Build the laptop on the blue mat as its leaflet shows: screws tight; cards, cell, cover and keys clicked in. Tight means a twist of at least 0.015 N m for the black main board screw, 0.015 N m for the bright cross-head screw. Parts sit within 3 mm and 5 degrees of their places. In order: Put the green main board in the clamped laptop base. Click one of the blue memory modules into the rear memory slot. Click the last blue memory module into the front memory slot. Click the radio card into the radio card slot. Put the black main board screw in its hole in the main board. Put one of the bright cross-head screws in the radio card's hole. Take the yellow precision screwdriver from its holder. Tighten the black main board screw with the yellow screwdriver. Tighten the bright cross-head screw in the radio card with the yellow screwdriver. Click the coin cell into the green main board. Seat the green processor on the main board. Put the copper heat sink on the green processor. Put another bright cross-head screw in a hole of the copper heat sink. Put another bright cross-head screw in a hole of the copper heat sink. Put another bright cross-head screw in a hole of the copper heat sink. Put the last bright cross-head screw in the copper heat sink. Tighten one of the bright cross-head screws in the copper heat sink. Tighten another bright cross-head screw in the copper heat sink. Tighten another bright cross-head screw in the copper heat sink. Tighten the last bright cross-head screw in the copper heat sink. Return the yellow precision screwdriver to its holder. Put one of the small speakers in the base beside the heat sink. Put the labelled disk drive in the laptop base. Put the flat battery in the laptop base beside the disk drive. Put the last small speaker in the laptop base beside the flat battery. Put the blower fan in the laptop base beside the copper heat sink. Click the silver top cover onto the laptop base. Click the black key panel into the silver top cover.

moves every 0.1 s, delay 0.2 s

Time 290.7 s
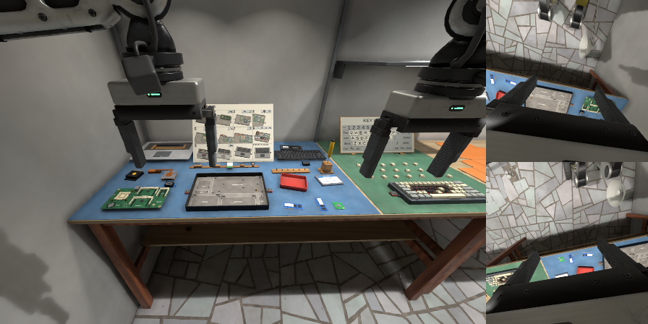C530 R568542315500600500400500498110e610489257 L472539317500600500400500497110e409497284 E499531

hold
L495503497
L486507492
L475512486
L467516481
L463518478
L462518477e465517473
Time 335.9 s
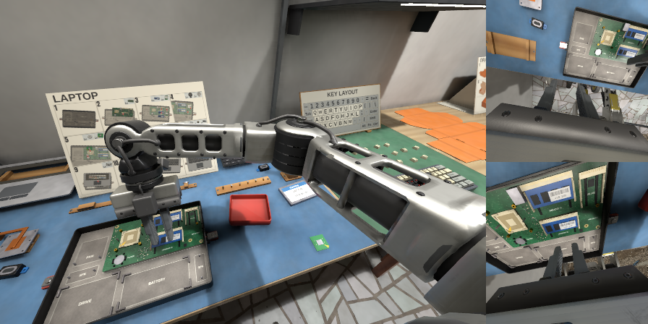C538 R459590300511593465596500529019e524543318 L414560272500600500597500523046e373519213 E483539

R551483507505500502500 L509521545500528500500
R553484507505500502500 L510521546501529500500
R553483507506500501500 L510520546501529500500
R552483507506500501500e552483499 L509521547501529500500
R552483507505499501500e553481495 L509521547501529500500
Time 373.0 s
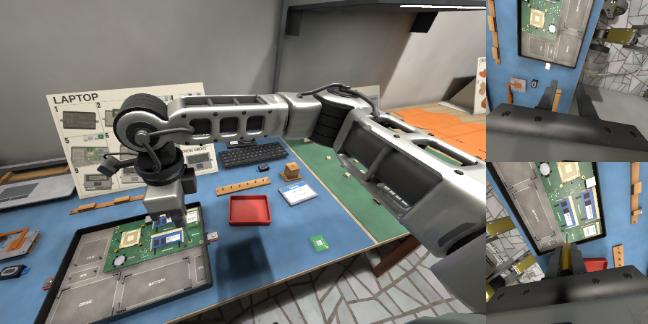C538 R468581305500600500490500600016e538532323 L413560269500600500530500405036e373522212 E483539

R500502500500560500500e501497500
R500502500500560499500
R500502500500560500500
R501502500500561500500
R500502500500561500500
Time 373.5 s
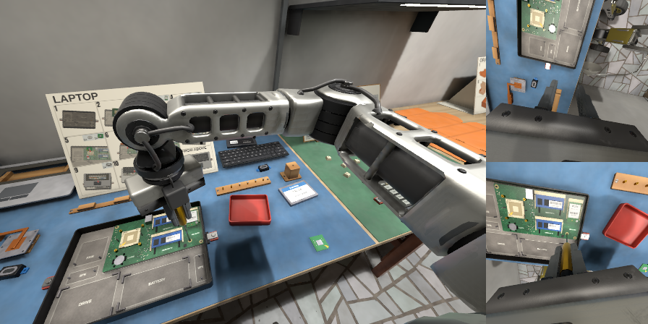C538 R468580305500600500585500552016e538530323 L413559269500600500530500405036e373522212 E483539

R500502500499560500500
R500502500500556500500
R500499500500536500500
R500496500500509500500
R500496500500478500500
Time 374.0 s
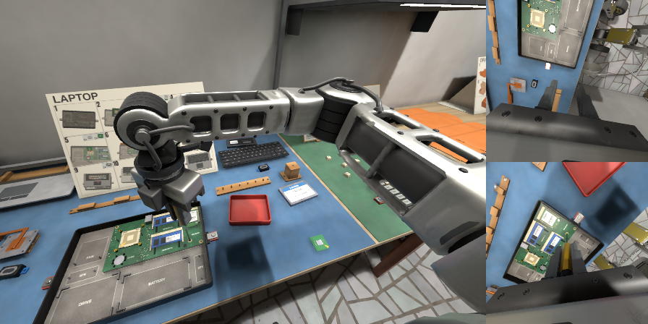C538 R469580305499600500585500448016e539530323 L413559269500600500530500405036e373522212 E483539

R500498500500453500500
R500499500500443500500
R500500500500441500500
R500500500500440500500
R500500500500440500500
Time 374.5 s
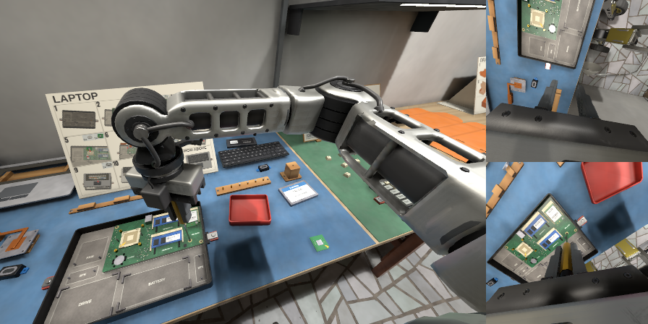C538 R469579305500600500600500492016e539530323 L413559269500600500530500405036e373522212 E483539

R500500500500441500500
R500500500500441500500
R500500500500440500500
R500500500500440500500
R500500500500441500500
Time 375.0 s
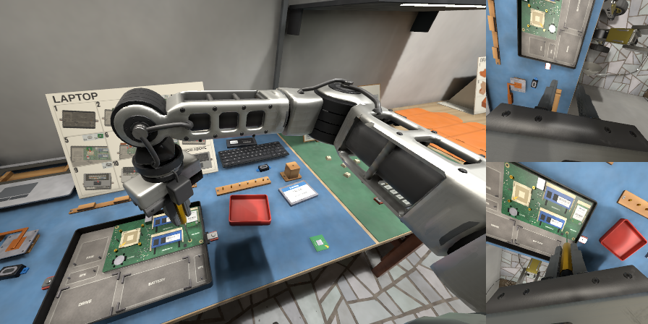C538 R469579305500600500560500580016e538530323 L413559269500600500530500405036e373522212 E483539

R500500500500441500500
R500500500500440500500
R500500500500440500500
R500500500500440500500
R500500500500440500500
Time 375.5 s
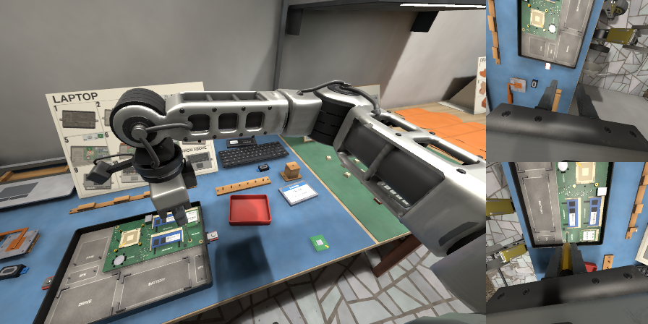C538 R469579305501600500445500584016e538531323 L413559269500600500530500405036e373522212 E483539

R500500500500441500500
R500500500500441500500
R500500500500440500500
R500500500500440500500
R500500500500440500500
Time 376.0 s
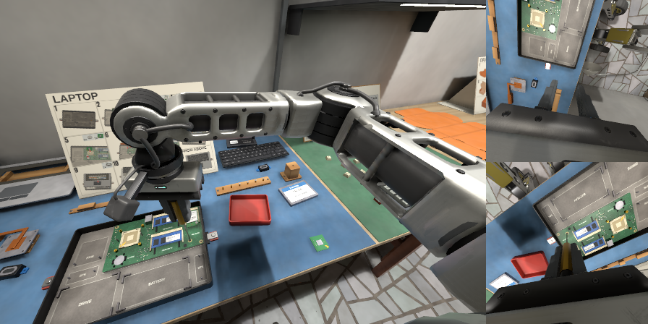C538 R469579305500600501401500487016e538532323 L413559269500600500530500405036e373522212 E483539

R500500500500444500500
R500500500500465500500
hold
hold
R500499500500500500500
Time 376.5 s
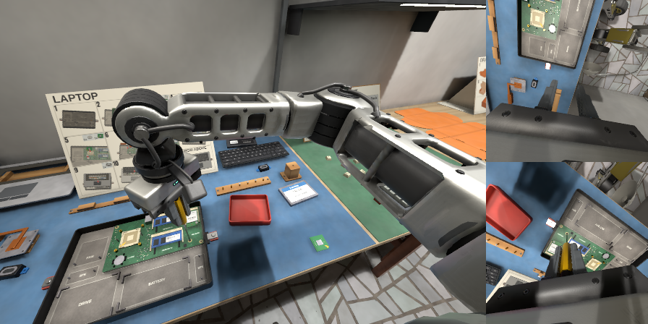C538 R469579305499600500455500411016e539532323 L413559269500600500530500405036e373522212 E483539

hold
R500500500
R500504500
R500507500500504500500
R500505500500525500500
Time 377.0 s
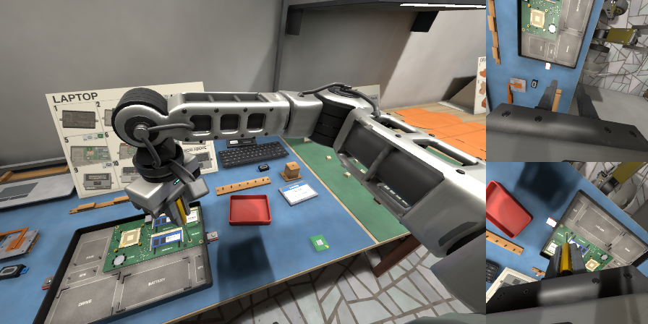C538 R469579305499600500456500410016e539532323 L413559269500600500530500405036e373522212 E483539

R500502500500547500500
R500502500500557499500
R500502501500560500500
R500502500500560500500
R501502500500560500500
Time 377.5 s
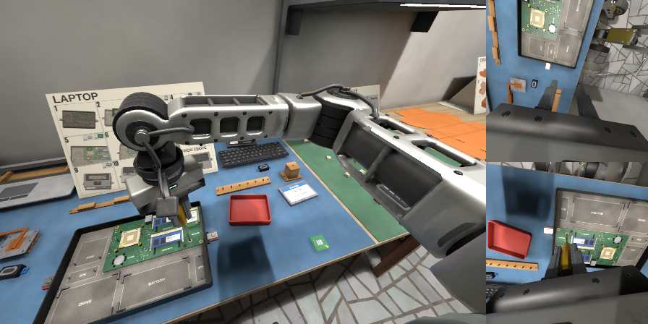C538 R468580305500600500414500449016e538533323 L413559269500600500530500405036e373522212 E483539

R500502500500560500500
R500502500500561500500
R500502500500561500500
R501502500500560500500
R501502500500560500500
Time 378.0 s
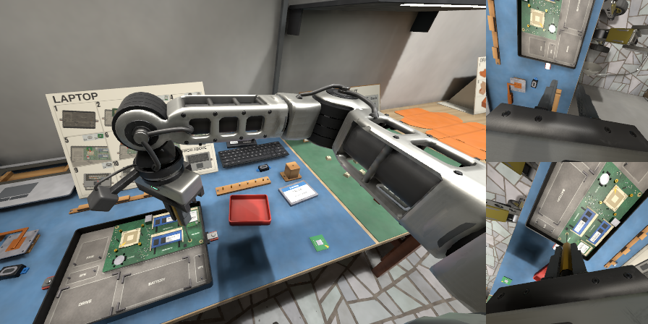C538 R468580305500600500416500555016e538532323 L413559269500600500530500405036e373522212 E483539

R500502500500560500500
R500502500500560500500
R500502500500560500500
R500502500500561500500
R500502500499561500500
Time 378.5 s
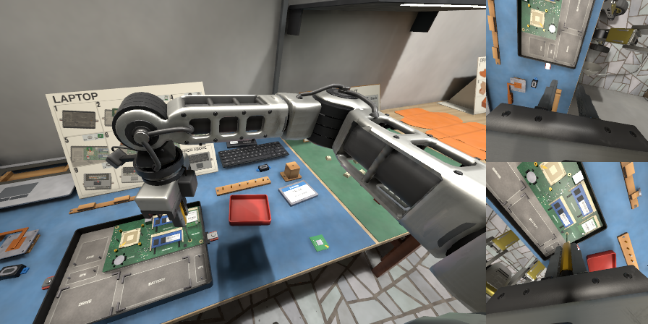C538 R469580305500600500512500599016e538532323 L413559269500600500530500405036e373522212 E483539

R500502500499560500500
R500502500500560500500
R500502500500560500500
R500502500500560500500
R500502500500561500500
